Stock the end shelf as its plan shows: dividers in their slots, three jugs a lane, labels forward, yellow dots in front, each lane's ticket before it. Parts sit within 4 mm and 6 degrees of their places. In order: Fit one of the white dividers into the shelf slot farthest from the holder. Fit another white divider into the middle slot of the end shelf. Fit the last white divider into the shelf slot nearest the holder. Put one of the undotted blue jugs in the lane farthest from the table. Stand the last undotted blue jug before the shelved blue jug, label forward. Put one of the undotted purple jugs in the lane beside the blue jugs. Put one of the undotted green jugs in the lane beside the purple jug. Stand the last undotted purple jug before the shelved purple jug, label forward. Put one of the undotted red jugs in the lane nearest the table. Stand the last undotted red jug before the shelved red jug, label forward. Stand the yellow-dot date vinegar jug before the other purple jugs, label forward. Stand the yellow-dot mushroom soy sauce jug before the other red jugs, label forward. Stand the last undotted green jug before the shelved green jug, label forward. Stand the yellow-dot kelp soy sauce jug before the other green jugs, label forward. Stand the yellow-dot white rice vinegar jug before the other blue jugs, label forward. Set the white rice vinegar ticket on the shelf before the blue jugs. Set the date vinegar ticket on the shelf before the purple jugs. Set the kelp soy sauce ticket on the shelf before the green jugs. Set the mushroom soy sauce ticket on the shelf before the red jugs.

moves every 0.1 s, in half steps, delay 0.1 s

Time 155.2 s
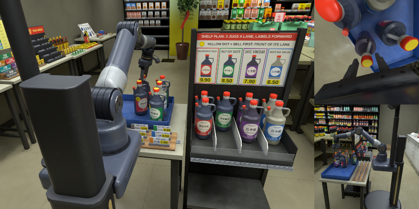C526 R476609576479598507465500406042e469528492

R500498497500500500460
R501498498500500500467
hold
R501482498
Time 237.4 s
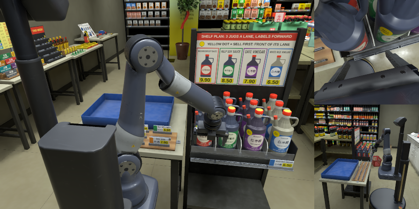C526 R545640443508593536598499481110e483531400

R376486524
R375488525
R377492529
R378496532
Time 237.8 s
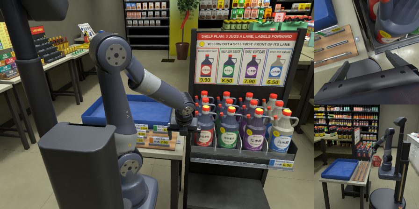C526 R521638448508593536598499482110e462529391

R378500535
R379502538
R381504542
R381508545
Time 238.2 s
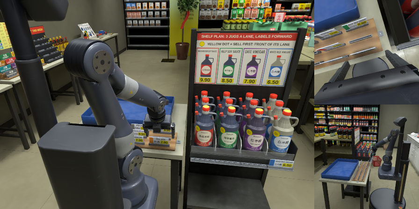C526 R494639456508593536598499482110e458531378

R389510543
R402510540
R419506533
R438504527
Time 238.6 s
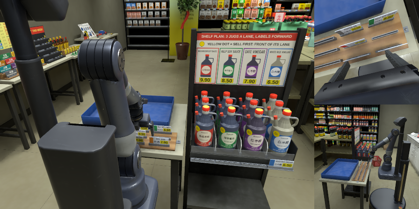C526 R473641464508593536598499482110e467530379

R463504517
R484502508
hold
hold
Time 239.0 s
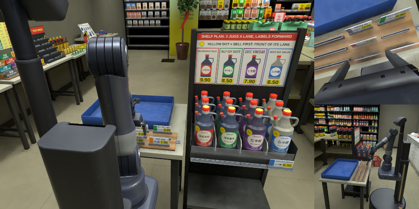C526 R468641465507593536598499482110e468530382

hold
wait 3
R503500500
hold
R503500500
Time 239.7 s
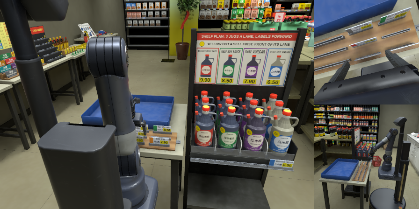C526 R468641466507593536598500482110e468530382

hold
hold
R501514506502500501500
R503528510
R504532508
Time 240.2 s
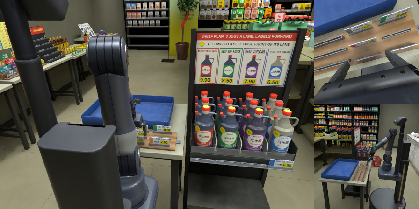C526 R468645467507593536598500482110e467529387

R502532504
R500532503
R500528503
R500516503
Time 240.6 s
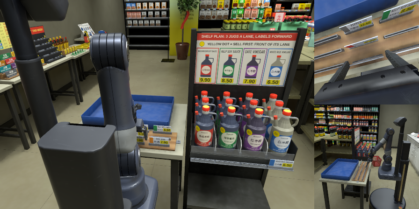C526 R469651468507593536598500482110e467529396

hold
hold
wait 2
R501500498499498502497
hold
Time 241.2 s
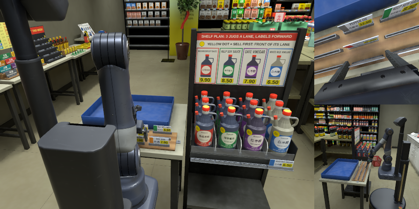C526 R469652468507593537598500482109e467529397

R502500501500500500497
hold
R500498500500500500497
hold
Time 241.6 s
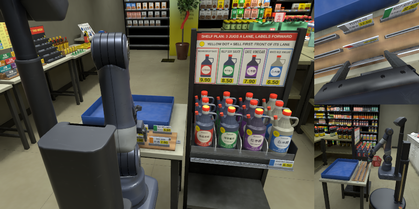C526 R469652468506593536598500482101e467529397

R500500500500500500497
hold
R503500500500500500497
hold
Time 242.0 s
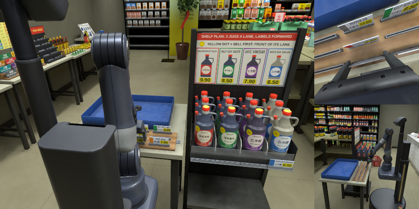C526 R469652468506593536598500482095e467529397

R500500500502500501497
R500500500
R500484500
R500454500
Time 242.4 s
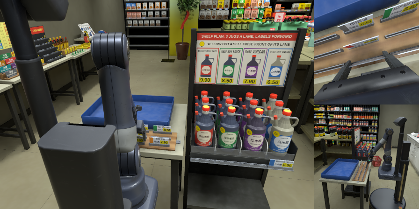C526 R469652468506593537598501482094e467529395

R510424497
R521404491498500499500
R550412479
R586450464
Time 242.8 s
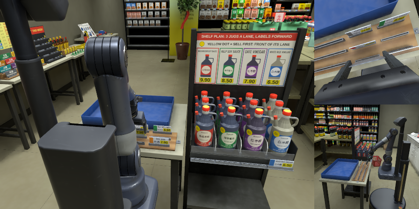C526 R472634466506593537598501483094e466531374

R610478454497502500500
R621488449
R622490451
R622494451497500498500
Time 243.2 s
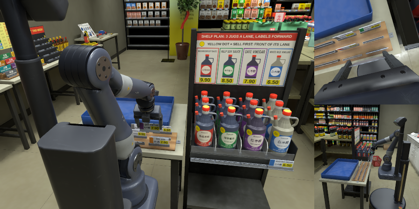C526 R495629457505593536598501482094e453532374

R625502455
R627512459497502498500
R627522464497502498500
R627530471496500499500
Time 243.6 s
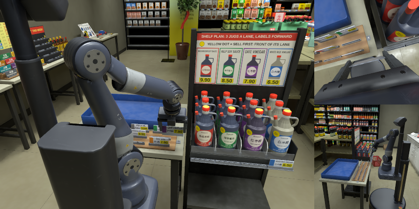C526 R521629447506593535598500482094e460529390

R626536476496500499500
R625538475497502498500
R625540475497502498500
R624540476
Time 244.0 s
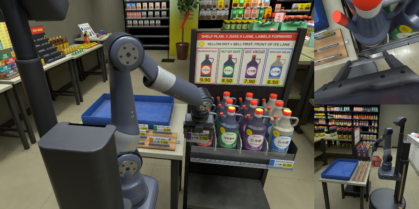C526 R548636442506594534598500482094e484531400

R625540477
R625540477
R624540476
R622540478
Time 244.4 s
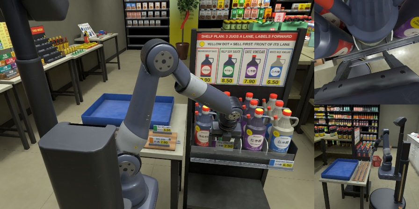C526 R575644437506594533598500483094e509539403

R614538479
R602536483
R582530486
R559522491
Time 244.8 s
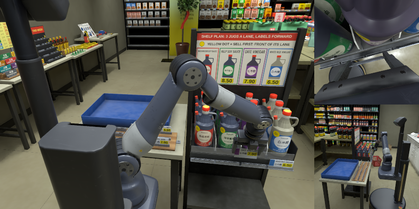C526 R599651433506594533598500483094e526551403

R534514495
R514506498
hold
hold
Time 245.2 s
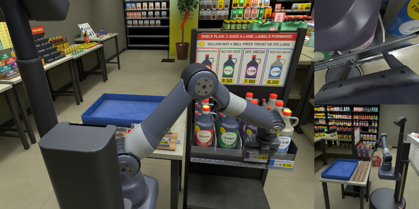C526 R605654432507594533598499482094e530555403

R497500500
hold
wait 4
R497496500
hold
